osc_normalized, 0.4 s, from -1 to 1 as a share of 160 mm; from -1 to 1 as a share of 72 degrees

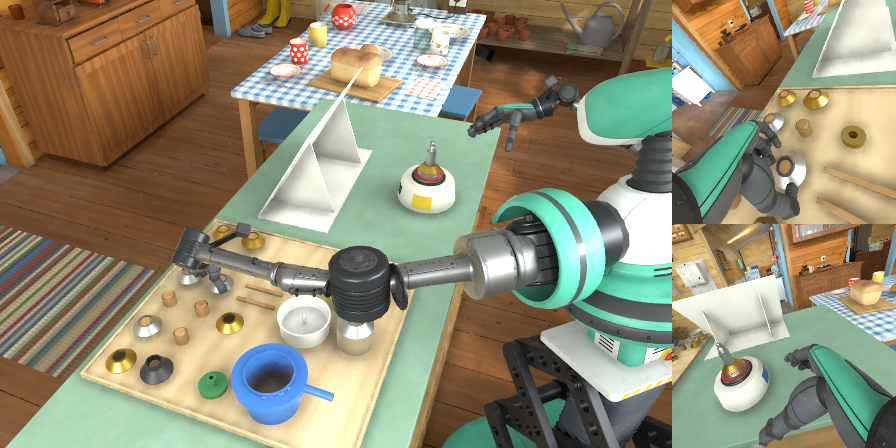R 612 -72 139, -28 71 -65, 92 39 4, 96, tips 15 -12 123, 21 106 124, 4 106 125, -13 107 122, -28 104 102. L 448 703 32, 1 -21 -98, -100 -8 1, 37, tips 15 -11 113, 15 -82 113, 6 -44 74, -10 -40 66, -21 -39 60. Base. Camera -422 748 858, 73 -27 -63, -35 -94 0

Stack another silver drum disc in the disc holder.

[0.000, 0.000, 0.000, 0.000, 0.000, 0.000, -1.00, 0.000, 0.000, 0.000, 0.000, 0.000, 0.000, 0.000, 0.000, 0.000, 0.000, 0.000, 0.000, 0.000, 0.000, 0.000, 0.000, -0.002, -0.067, 0.000, 0.000, 0.000, 0.24, 0.000, 0.000, 0.000, 0.000, 0.000, 0.000, 0.000, 0.000, 0.000, 0.000, 0.000, 0.000, 0.000, 0.000, 0.000, 0.000, 0.000, 0.000]
